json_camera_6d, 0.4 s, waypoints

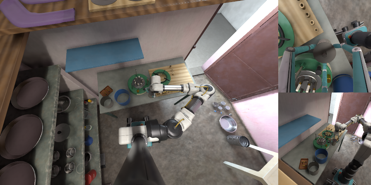R 142 6 1045, 1 35 94, -73 64 -23, 66, tips 0 -39 198, 35 20 199, -33 19 199. Base. Camera 1077, 0 -36 -93
{"arm": {"position": [0.142, 0.006, 1.045], "rotation": [0.679, 0.684, -0.266, -0.734, 0.637, -0.234], "gripper": 0.066, "thumb": [0.000, -0.039, 0.198], "index": [0.035, 0.020, 0.199], "middle": [-0.033, 0.019, 0.199]}, "base": [0.000, 0.000, 0.000]}

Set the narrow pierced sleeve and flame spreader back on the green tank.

{"arm": {"position": [0.142, -0.004, 1.018], "rotation": [0.677, 0.687, -0.266, -0.736, 0.636, -0.231], "gripper": 0.051, "thumb": [0.000, -0.025, 0.196], "index": [0.015, 0.009, 0.194], "middle": [-0.015, 0.009, 0.195]}, "base": [0.000, 0.001, 0.000]}
